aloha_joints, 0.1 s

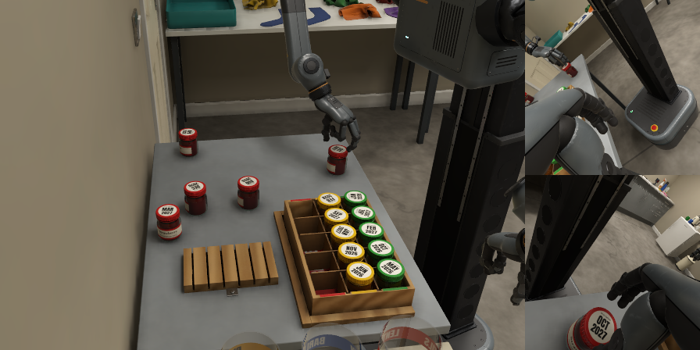R joints 82 81 -144 125 -43 21 57, 223 -185 102, 0 0 -100, -46 89 0, 63, tips 17 7 124, 27 87 125, 6 87 125, -13 40 67. L joints -29 108 -13 110 140 -59 -125, 261 441 128, 0 0 -100, 30 95 0, 60, tips 16 -8 124, 27 -85 125, 6 -85 125, -13 -40 67. Torso joints 757. Camera 956 889 793, -36 -77 -53, -91 42 0
[-0.503, 1.881, -0.229, 1.917, 2.442, -1.028, -2.176, 0.62, 0.016, -0.008, 0.124, 0.027, -0.085, 0.125, 0.006, -0.085, 0.125, -0.013, -0.040, 0.067, 1.429, 1.415, -2.509, 2.188, -0.750, 0.370, 0.995, 0.66, 0.017, 0.007, 0.124, 0.027, 0.087, 0.125, 0.006, 0.087, 0.125, -0.013, 0.040, 0.067, 0.757]

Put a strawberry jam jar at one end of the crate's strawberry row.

[-0.502, 1.876, -0.229, 1.917, 2.436, -1.029, -2.173, 0.63, 0.016, -0.008, 0.124, 0.027, -0.085, 0.125, 0.006, -0.085, 0.125, -0.013, -0.040, 0.067, 1.314, 1.397, -2.407, 2.142, -0.791, 0.373, 1.023, 0.66, 0.017, 0.007, 0.123, 0.027, 0.087, 0.125, 0.006, 0.086, 0.125, -0.013, 0.040, 0.067, 0.757]
